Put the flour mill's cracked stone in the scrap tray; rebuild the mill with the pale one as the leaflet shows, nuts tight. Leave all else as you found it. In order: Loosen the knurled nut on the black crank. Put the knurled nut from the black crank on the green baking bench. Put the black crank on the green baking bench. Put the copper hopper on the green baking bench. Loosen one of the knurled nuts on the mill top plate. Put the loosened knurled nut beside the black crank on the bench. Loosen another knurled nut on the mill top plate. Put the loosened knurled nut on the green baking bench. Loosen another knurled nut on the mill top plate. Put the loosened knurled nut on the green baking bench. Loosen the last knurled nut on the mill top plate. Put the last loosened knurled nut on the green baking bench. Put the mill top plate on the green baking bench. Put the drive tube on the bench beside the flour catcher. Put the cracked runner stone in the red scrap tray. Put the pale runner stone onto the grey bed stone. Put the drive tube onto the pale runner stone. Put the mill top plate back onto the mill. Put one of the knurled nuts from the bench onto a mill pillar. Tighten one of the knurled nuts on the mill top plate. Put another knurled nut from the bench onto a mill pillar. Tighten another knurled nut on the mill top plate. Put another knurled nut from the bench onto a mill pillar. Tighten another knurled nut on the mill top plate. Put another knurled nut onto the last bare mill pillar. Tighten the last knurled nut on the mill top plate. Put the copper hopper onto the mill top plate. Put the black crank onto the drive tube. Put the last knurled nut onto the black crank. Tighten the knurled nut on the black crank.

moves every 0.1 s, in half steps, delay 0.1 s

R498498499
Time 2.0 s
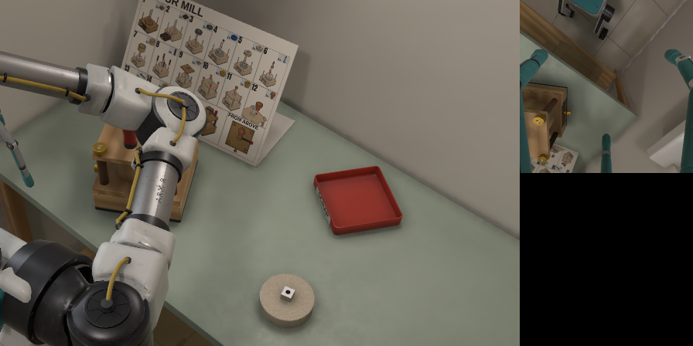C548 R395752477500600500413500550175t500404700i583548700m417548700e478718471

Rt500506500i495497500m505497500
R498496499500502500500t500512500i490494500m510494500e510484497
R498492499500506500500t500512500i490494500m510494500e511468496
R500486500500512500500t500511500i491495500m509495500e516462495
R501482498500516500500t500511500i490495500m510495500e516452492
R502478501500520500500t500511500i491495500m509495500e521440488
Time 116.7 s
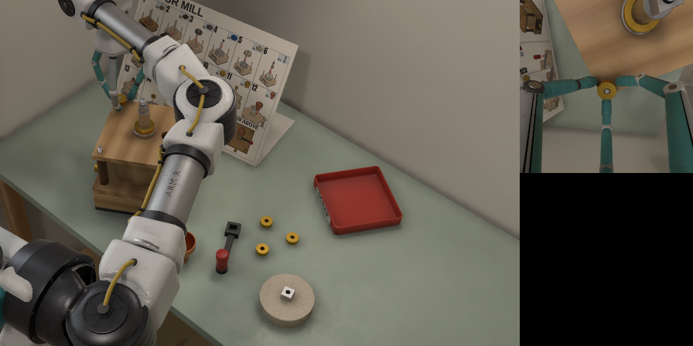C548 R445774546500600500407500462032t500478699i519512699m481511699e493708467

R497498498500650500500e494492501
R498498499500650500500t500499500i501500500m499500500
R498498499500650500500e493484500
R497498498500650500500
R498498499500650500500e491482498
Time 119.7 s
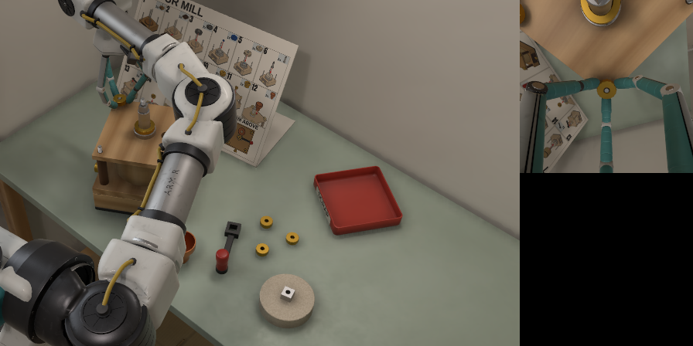C548 R444774546500600500401500484022t500483698i515510699m485509698e493707467

R500496497500352500500
R500496497500350500500e495508504
R500498497500350500500
R500496497501350498500
R500496497501350498500e499512502
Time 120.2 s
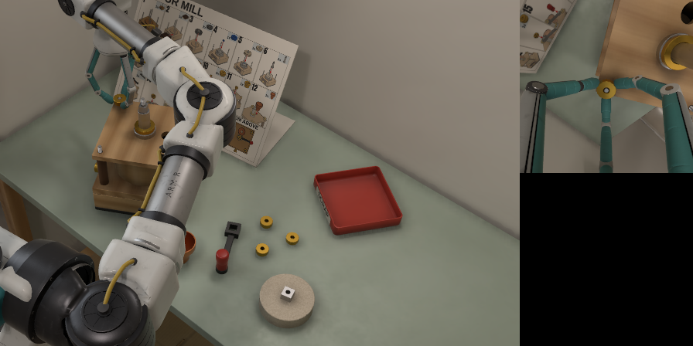C548 R444774546500600500471500404022t500482698i514510699m485508698e493709467

R500496497500358500500
R501496498500400500500i487488494m517494494
R501498498500448500500
Rt500506499i492492497m511497497
Rt500507498i490491496m512495496
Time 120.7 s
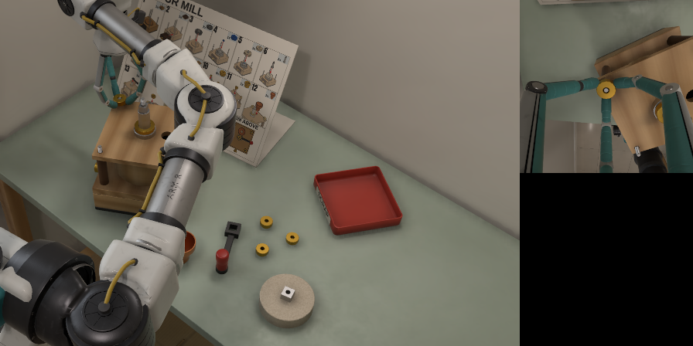C548 R444774546500600500547500412022t500482698i515509699m485509698e493711468

Rt500509497i488491495m514494495
Rt500511496i486490494m516493494
Rt500505499i493495498m508497498
R501496498500500500500t500500501i501500500m500500501
R501496498500526500500t500499500i501500500m499501500e498496499
R498498499500572500500t500498500i502501500m499501500
R498498499500616500500t500498499i502501500m499501499e496490499
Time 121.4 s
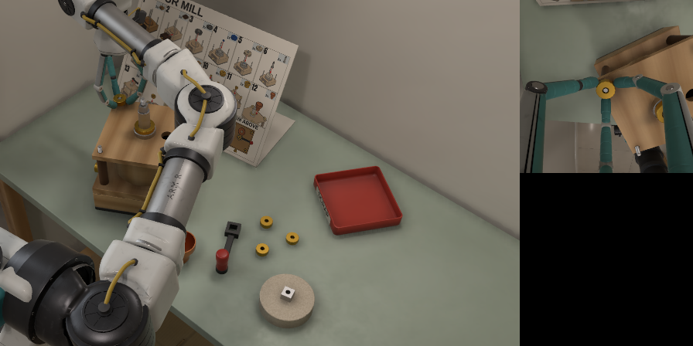C548 R445774546500600500540500409026t500480699i516510699m483509699e493711468

R497498498500640500500t500498500
R498498499500648500500
R497498498500650500500t500501500e497492500
R498500499500650500500t500501500
R498498499500648500500e494484501
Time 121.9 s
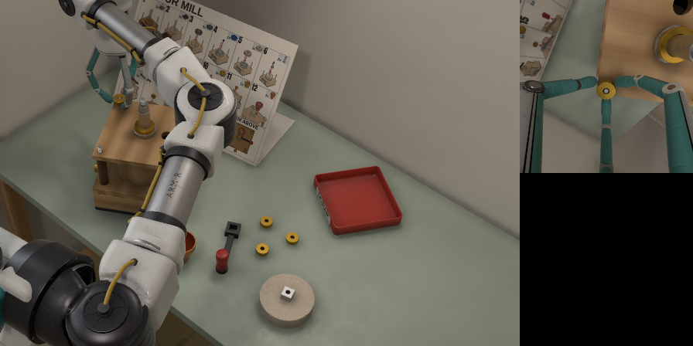C548 R444774546499600500441500419029t500479698i518511699m482510699e493710467

R498498499500648500500i501501500m499500500
R498496499500650500500
R498498496498650499500t500499500i502501500m499501500e493490500
R497498498498650499500t500498501m499501501
R497498498500650500500m499501501e493484500
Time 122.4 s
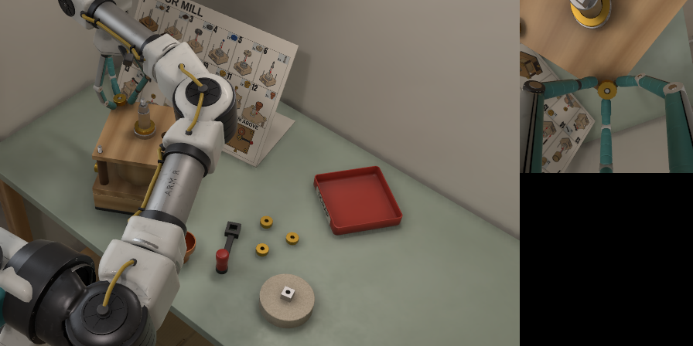C548 R445774546500600500401500517031t500478699i519512699m481511699e493707467

R497498498500650500500
R498498499500650500500i501500500
R498498499500648500500e494488498
R498498499500648500500
R498498499500650500500e494480495
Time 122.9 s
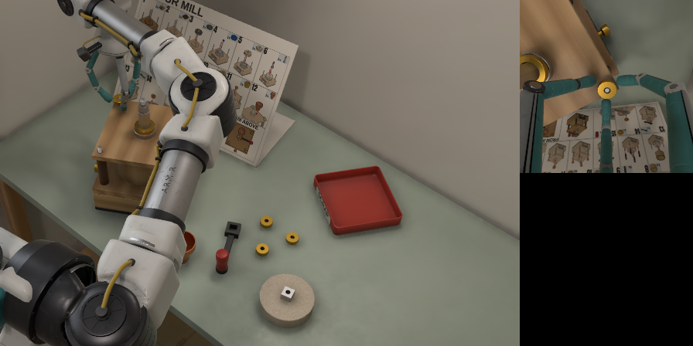C548 R445774546500600500472500596034t500477699i520512699m480511700e492703467

R498498499500650500500
R498498499500650500500e490478497
R497498498500650500500
R498498499500650500500
R498498499500624500500t500505500i496498500m504498500e488484499
